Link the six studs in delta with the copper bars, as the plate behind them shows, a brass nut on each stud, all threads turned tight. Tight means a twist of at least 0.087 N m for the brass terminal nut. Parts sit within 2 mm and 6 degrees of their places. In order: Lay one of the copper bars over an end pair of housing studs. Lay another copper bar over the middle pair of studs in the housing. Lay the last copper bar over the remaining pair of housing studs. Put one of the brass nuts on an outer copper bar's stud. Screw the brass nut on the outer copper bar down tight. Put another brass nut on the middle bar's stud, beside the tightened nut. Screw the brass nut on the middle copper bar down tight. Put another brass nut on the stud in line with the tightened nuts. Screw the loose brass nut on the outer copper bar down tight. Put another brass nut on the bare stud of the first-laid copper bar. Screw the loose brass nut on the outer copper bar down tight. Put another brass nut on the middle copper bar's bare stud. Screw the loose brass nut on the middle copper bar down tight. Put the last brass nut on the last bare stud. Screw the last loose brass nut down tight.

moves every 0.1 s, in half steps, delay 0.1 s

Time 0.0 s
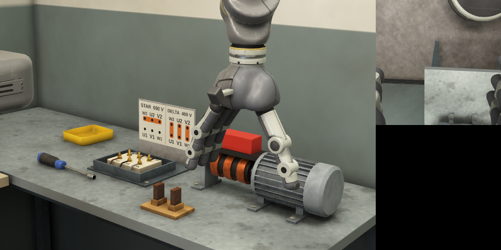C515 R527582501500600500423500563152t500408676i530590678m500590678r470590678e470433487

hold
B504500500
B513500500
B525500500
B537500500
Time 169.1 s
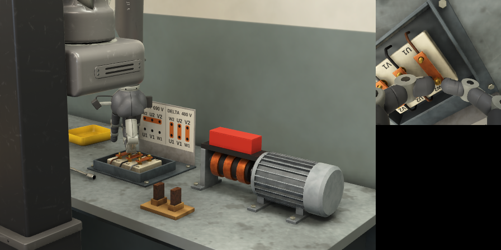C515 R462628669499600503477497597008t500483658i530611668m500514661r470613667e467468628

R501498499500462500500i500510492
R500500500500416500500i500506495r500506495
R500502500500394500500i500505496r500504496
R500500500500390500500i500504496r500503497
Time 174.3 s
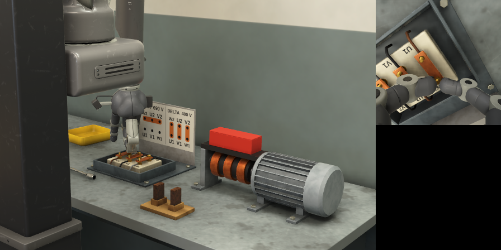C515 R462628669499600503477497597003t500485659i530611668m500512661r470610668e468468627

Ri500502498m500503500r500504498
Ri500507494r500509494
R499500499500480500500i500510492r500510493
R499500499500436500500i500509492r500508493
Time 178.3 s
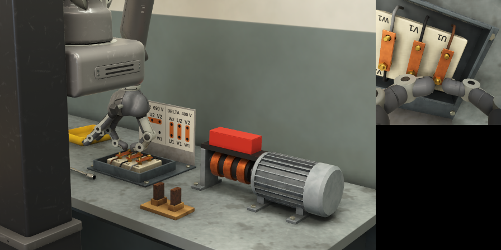C515 R461628669497600501403497523009t500483658i530622659m500515660r470622660e483472625

R501500499500436500500
R500500500500468500500t500505500m500495500
R500500500500506500500t500501500m500499500
R499500499500536500500t500504496i500502498m500492495r500502498
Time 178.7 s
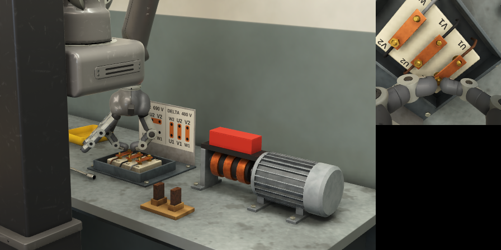C515 R462628668497600500400497494003t500486659i530622660m500512661r470621660e486473624

R499500499500556500500t500509493i500498501m500483489r500499501
R500500500500568500500t500515489i500495504m500476483r500495504
R500500500500578500500t500515490i500493505r500493505
R500500500500584500500i500495504r500492506
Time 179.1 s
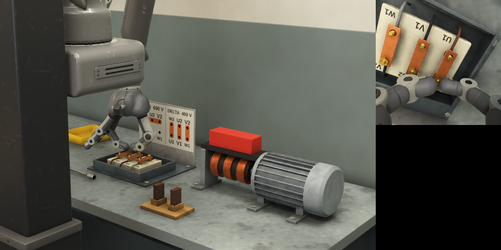C515 R462628668497600501408497539002t500486658i530615665m500512660r470617664e482471625

R500500500500586500500t500515490i500497502r500492505
R500500500500586500500i500499501r500492505
R500500500500586500500r500493505
R500500500500572500500i500498501m500475483r500492504
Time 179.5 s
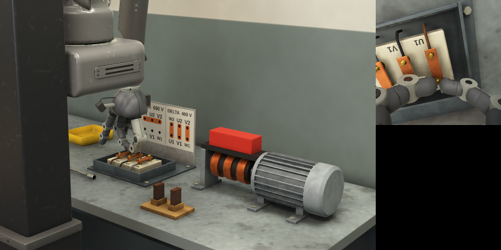C515 R462628668499600502452497587003t500486659i530609669m500512661r470607670e474469626

R500500500500538500500r500496502
hold
Rt500516489i500496502r500497501
hold
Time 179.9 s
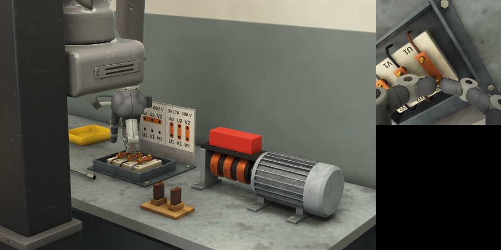C515 R462628668499600503475497597003t500486659i530606671m500512661r470601673e469468627

Rt500510494i500498501m500484491r500498501
R501498501t500502499i500502499m500497499r500503499
Rt500499500i500503498m500501500
Rt500497500m500503500
R500498500t500496500m500504500
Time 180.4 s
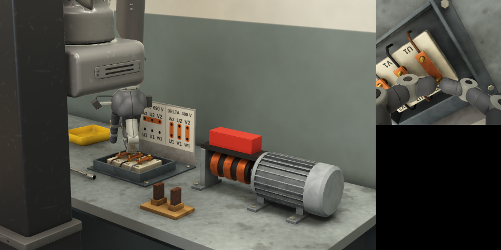C515 R462628669499600502475497597004t500485659i530606671m500512661r470602673e469468627

Rt500495500i500505497m500504500r500505497
Rt500497499i500511493m500502499r500513491
Rt500499499i500513490r500514490
Ri500511491r500515489
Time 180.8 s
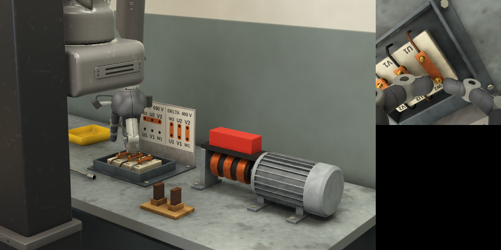C515 R462627669499600503475497597012t500481659i530612667m500516661r470607670e469468627

R500490497i500505496m500501500r500511492
R500464494i500503497r500507494
R502438486500498500500i500505496r500503497
R507422468500494500500i500505496
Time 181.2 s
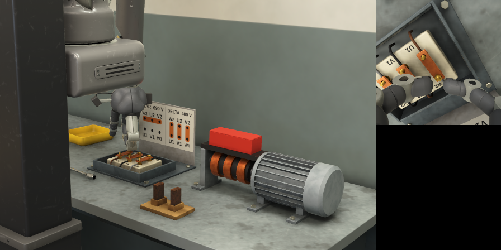C515 R462624668499600503475497597013t500481658i530619662m500517660r470623659e469465625

R516416455500490500500i500505496
R530420446499486499500i500504496r500501499
R546432440499480499500
R562444440499476499500i500503497
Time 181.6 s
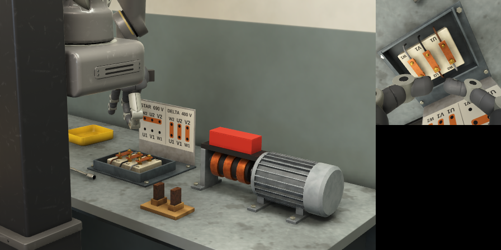C515 R466604657500600503465497594013t500481658i530622660m500517660r470624657e474445610

R574456445497474497500
R584466452497472497500
R590476457498470496500i500505496
R597484464500472497500
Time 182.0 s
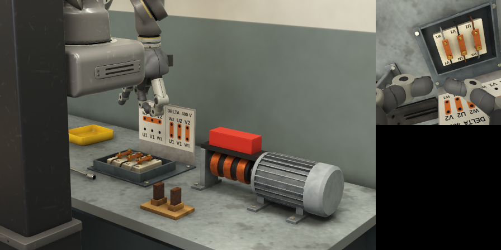C515 R480595647501600503449498586013t500481658i530622660m500517660r470625657e482438599

R598490469499472499500i500502498
R602496476500474497500
R601502481500478497500
R601506486500482497500
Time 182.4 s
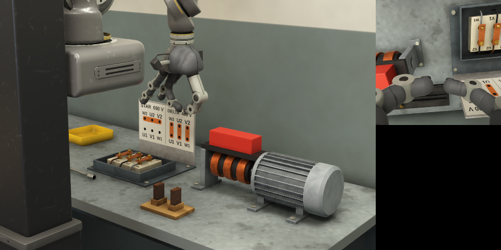C515 R502593639502600504431499573013t500481658i530625657m500517660r470625657e496437589

R603508490500486497500
R603512493500492497500
R602516497500496500500
R601520502
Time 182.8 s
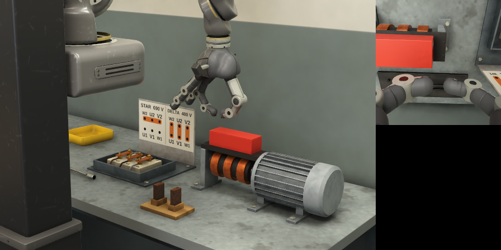C515 R525595636503600504423500564013t500481658i530625657m500517660r470625657e508443582

R601524505
R600528509
R597534512
R596538513
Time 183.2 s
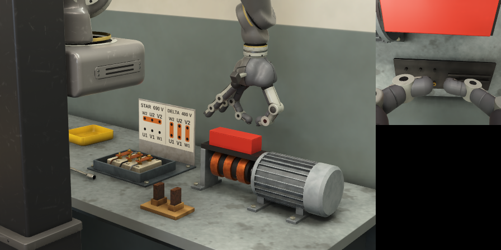C515 R548600637502600504423499564013t500481658i530625657m500517660r470625657e521453578

R591544515
R586550518
R576558520
R563564519
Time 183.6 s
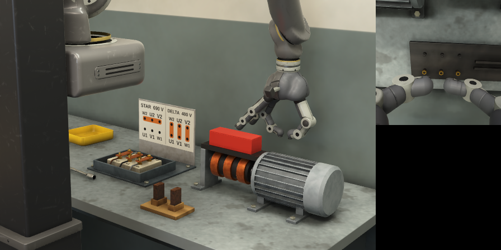C515 R569610640502600503423499564013t500481658i530625657m500517660r470625657e531470579

R548564516
R526554510501500496500
R509536505
R500516503
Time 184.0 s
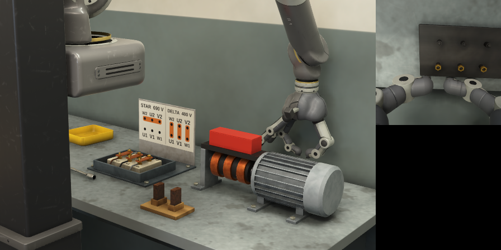C515 R580624643502600503423500564013t500481658i530625657m500517660r470625657e536486582

hold
hold
hold
hold
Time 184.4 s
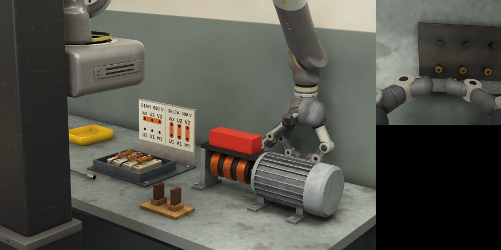C515 R580626643503600504423500564013t500481658i530625657m500517660r470625657e536488583

R500512500
R500526500
R500530500
R497526500500498500500
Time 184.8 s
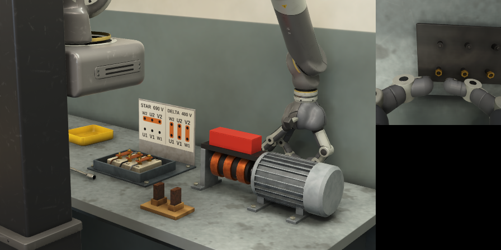C515 R580630643503600504423500564013t500481658i530625657m500517660r470625657e536491584

R497520500
R500516500
R500510500
R500506500
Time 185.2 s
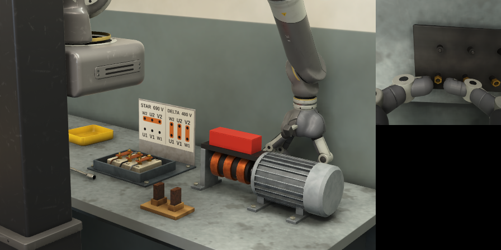C515 R580634643503600504423500563013t500481658i530625657m500517660r470625657e536494585

hold
hold
Rt500504500m500495500
Rt500505500
Rt500505500m500495500
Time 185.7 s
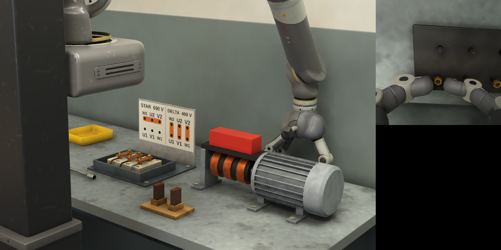C515 R580634643503600504423500563009t500483658i530625657m500515660r470625657e536495585

Rt500504500m500494500
Rt500504500m500495500
Rt500500499m500498499
Rt500502497i500496503m500496496r500497503
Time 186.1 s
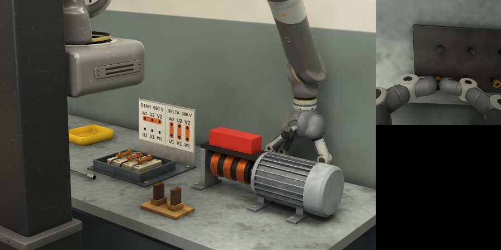C515 R580634643503600504423500563002t500486659i530625657m500511661r470625657e536494585

Ri500493506m500495496r500493506
R500498500t500504498i500493506m500494497r500493506
R500494500i500492506r500492506
R500488500i500492506r500492506
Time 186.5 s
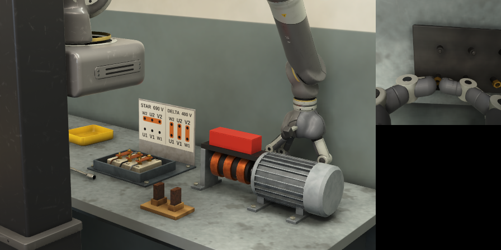C515 R580634643503600504423500563003t500485658i530619662m500511660r470619661e536494585

R500484500i500492506r500492506
R500482500i500492505r500492505
R500480500i500493505r500492505
R500480500i500494503r500493504e504488490
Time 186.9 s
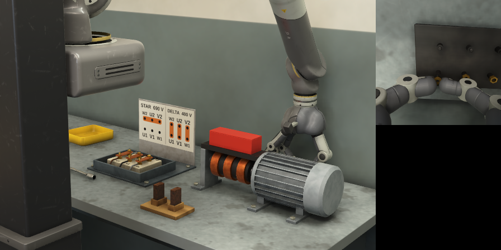C515 R580631643504600504423500563002t500485658i530609669m500511661r470610668e536492584

R500486500i500495502r500493504
hold
Ri500497502
hold
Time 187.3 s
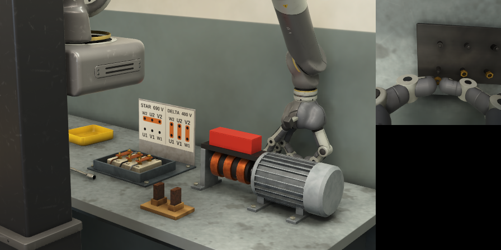C515 R580628643503600504422500563002t500485658i530602672m500511661r470601673e536490583

R499496499
R496474496
R490448491
R474430482
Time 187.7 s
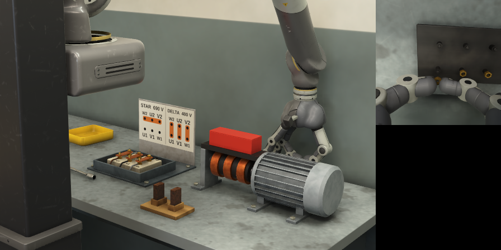C515 R579624642504600504423500563002t500485658i530600674m500511661r470600674e536484581

R456422471500502500500
R443426465500508503500
R431434463500512503500
R423444463499516501500
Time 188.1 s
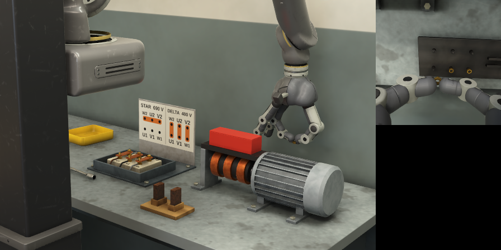C515 R568608636504600504425500566002t500485658i530600674m500511661r470600674e529463576

R416450465499520501500
R411458468500524503500
R411466471500528503500
R405472477500530503500
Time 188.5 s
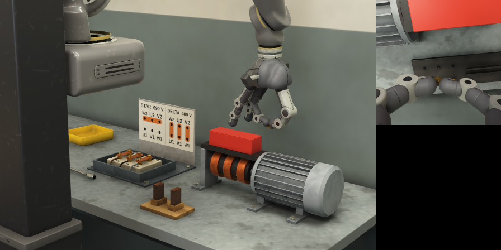C515 R552598630504600505435499576002t500485658i530600674m500511661r470600674e521450574

R401478484499530501500
R399484490499532501500
R399492498500534503500
R398500505500532503500
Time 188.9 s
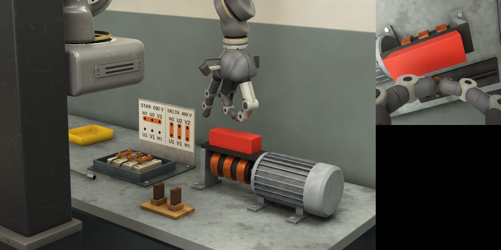C515 R530593626505600504455499589002t500485658i530600674m500511661r470600674e506438578

R399506511500530503500
R399512519499530501500
R404518526500530500500
R407526532501526501500
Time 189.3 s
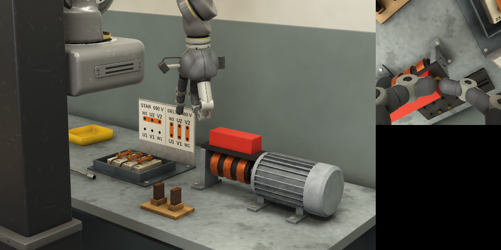C515 R508594629504600503478498598002t500485658i530600674m500511661r470600674e492435589

R411532536501522501500
R414538538500518500500
R420544544500514500500
R427552545500508500500
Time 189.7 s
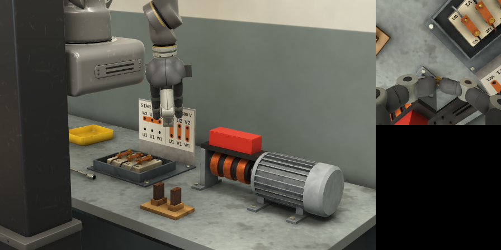C515 R488601637505600503496497600002t500485658i530600674m500511661r470600674e477439603

R436560544501504501500
R447566538
R462566530
R478556518
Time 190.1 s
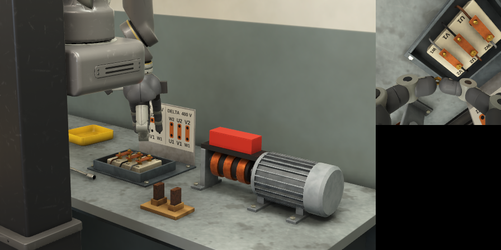C515 R473615647505600502501498600002t500485658i530600674m500511661r470600674e466451617

R490542508
R497522500
R500506500
hold
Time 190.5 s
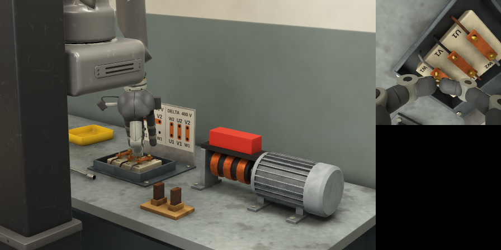C515 R470624649505600503501497600002t500485658i530600674m500511661r470600674e463459624

hold
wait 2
R501504499
R501510499
R500512500
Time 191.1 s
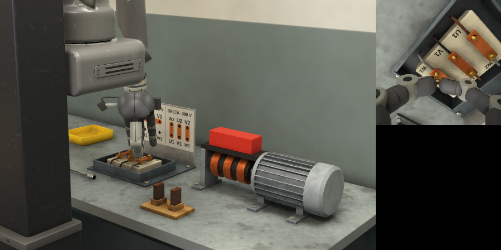C515 R470625649505600503501497600002t500485658i530600674m500511661r470600674e463460624

R500508500
R500506500
hold
R500502500
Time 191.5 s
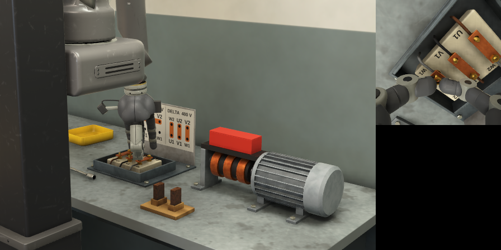C515 R470626649505600503501497600002t500485659i530600674m500511661r470600674e463461625

hold
R500500500
hold
R500500500500508500500t500505497m500494497
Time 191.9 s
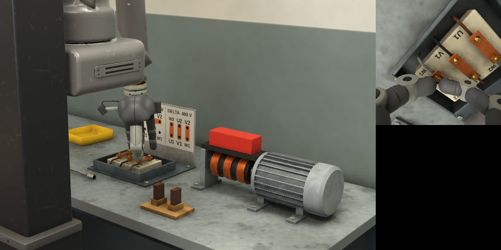C515 R470627649505600503501497600002t500485659i530600674m500511661r470600674e463462625

R500500500500546500500t500506496i500499500m500492495r500498501
R501500499500586503500i500498501m500491495r500496502
R501500499500602503500t500507496i500497501r500496502
R501500499503606503500i500496501r500496501
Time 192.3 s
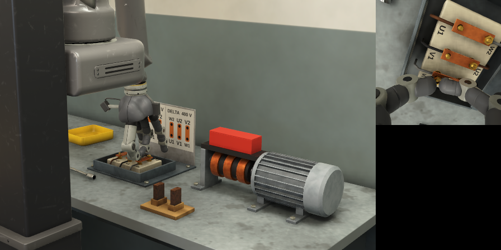C515 R471627649504600501545497589002t500485659i530599675m500511661r470598675e462462625

R500500497503606503500
R499500499503606503500
R500500500501606501500
R500500500503604500500
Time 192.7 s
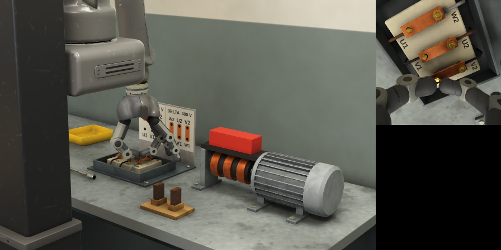C515 R471627649503600500596497527002t500485659i530595676m500511661r470595676e459462626

R500500500503604500500
R500500500500604500500
R500500500500606500500
R500500500501606499500e463508502
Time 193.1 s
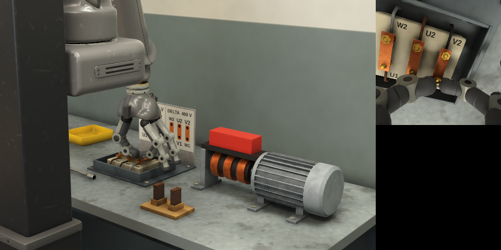C515 R471627649502600498585497447002t500485659i530595676m500511661r470595676e452463627

R500500500500604500500
R500500500500598500500t500505497i500500501m500493497r500500501
R500500500500570500500t500502499i500500501m500497499r500500501
R500500500500538500500t500499500i500499500m500501500r500499500
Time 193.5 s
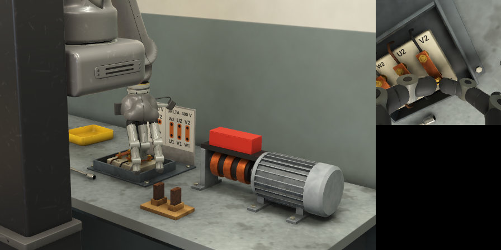C515 R470627649501600497524497403002t500485659i530596676m500511661r470595676e444465627

R500500500500516500500t500497500i500499500m500502500r500499500
Rt500496500i500500499m500504500r500500499
Rt500497500i500506497r500506497
Rt500499499i500518491r500515492
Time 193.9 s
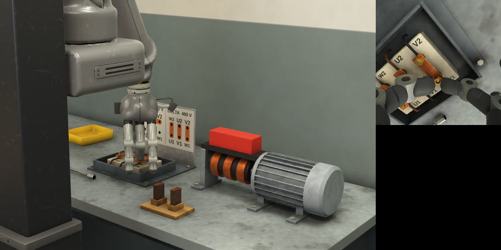C515 R470627649500600497513497401009t500482659i530596675m500514661r470595675e441466628

R501500499500492500500i500518490m500501499r500522488
R501500499500452500500t500501499i500516490m500500499r500517490
R500500500500410500500i500514490r500513491
R501500501500394500500i500511492r500509493
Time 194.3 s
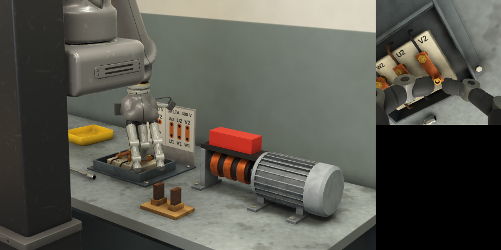C515 R470627649501600497538497408009t500483658i530615664m500515660r470616664e443465627

R501498501500392500500r500507494
R500500500500392500500i500502498
R501500499500392500500i500502498
R501500499500394500500r500504497
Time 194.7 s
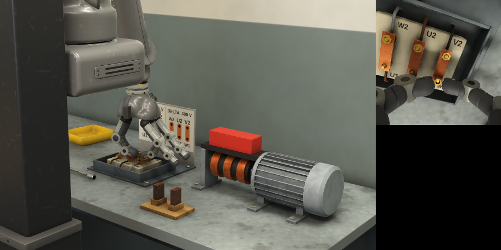C515 R471627649503600499595497468009t500483658i530622659m500515660r470622660e452463627

R500500500500394500500
R500500500500392500500r500503497
R500498500500394500500r500501499
R500498500500394500500i500503497
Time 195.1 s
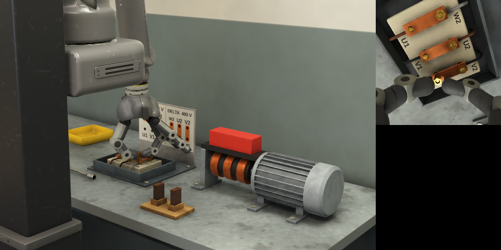C515 R471627649503600502587497549009t500483658i530622659m500515660r470625657e460462626

R500500500500392500500
R500502500500392500500
R500500500500392500500
R501500499500394500500
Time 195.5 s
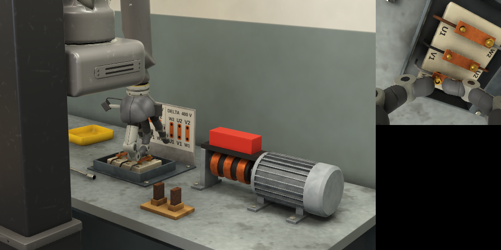C515 R470627649501600503520496598009t500483658i530622659m500515660r470625656e467462624

R501500499499394499500
R499500499499392499500i500504496
R497500500500392500500
R501500499500394500500
